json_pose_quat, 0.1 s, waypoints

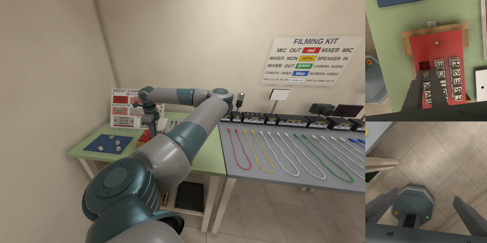R 514 -95 257, 0 0 -100, 0 -100 0, 128. L 241 665 76, 0 0 -100, 63 78 -1, 15. Base. Head 60 31. Camera 101 79 526, 43 74 -51, 86 -50 0
{"right": {"position": [0.514, -0.095, 0.257], "rotation": [0.000, 1.000, 0.000, -0.001], "gripper": 0.128}, "left": {"position": [0.241, 0.665, 0.076], "rotation": [0.001, -0.333, -0.943, 0.002], "gripper": 0.015}, "base": [0.000, 0.000, 0.000], "head": [1.045, 0.535]}

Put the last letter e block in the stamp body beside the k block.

{"right": {"rotation": [0.000, 1.000, 0.000, 0.000]}, "left": {"position": [0.241, 0.665, 0.073], "rotation": [0.001, -0.339, -0.941, 0.001], "gripper": 0.000}, "head": [1.035, 0.539]}
